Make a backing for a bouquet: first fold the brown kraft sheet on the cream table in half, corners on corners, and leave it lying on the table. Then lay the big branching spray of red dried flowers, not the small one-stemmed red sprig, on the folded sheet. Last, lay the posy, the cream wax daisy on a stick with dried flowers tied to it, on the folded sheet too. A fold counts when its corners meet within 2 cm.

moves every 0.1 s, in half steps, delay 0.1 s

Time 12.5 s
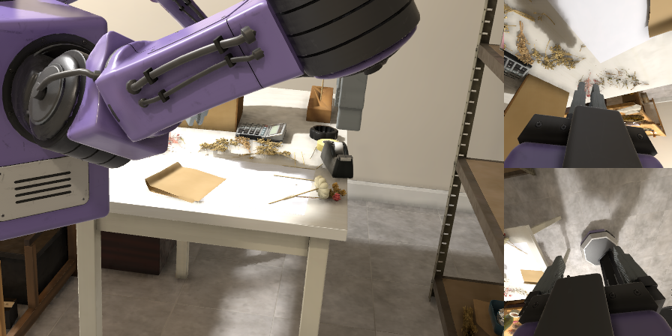C521 R535557455500600500490500400094e518512374 L474614624475588539415500447014e441519550

hold
L492514510
L484528523
L471550538
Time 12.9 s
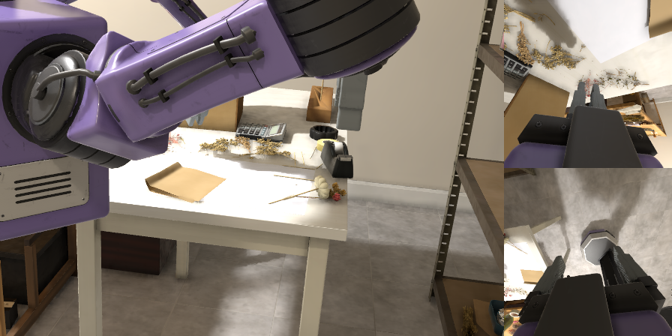C521 R535557455500600500490500400094e518512374 L473615625475588540415500447014e442519550

L465562547
L463566548
L466562545
L472550535
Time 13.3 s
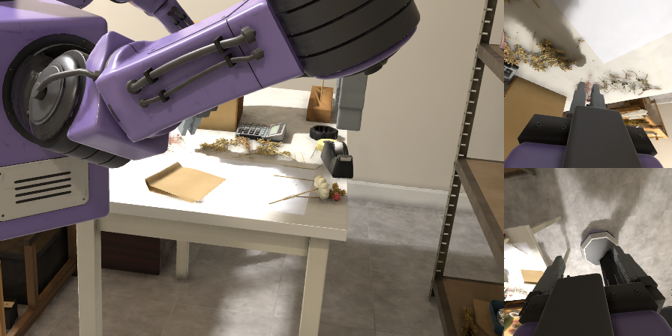C521 R535557455500600500490500400094e518512374 L468624631475588540415500447014e440526555

L479540527
L485534520
L490530516
L493522510
